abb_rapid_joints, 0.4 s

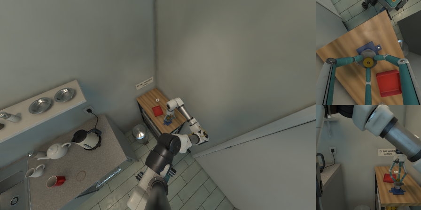R joints -41 34 56 114 -127 103 145, 171 -552 105, 1 0 -100, 98 18 1, 38, tips 0 -25 200, 22 13 200, -22 12 200. Torso joints 548. Base. Camera 5 -70 1197, 28 -44 -85, -85 -53 0
MoveAbsJ [-40.6,33.7,55.7,113.9,-127.3,103.4,145.1], vmax, fine, tool0;
g_MoveTo 37.7;
Set_thumb [0.0,-25.2,199.8];
Set_index [21.9,12.6,200.0];
Set_middle [-22.1,12.5,199.9];
Set_torso [547.5];
Set_base [0.0,0.0,0.0];

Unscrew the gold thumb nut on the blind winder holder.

MoveAbsJ [-40.6,33.7,55.7,113.9,-127.3,103.4,145.0], vmax, fine, tool0;
g_MoveTo 11.5;
Set_thumb [0.0,-17.3,199.9];
Set_index [13.5,7.6,199.9];
Set_middle [-13.8,7.6,199.9];
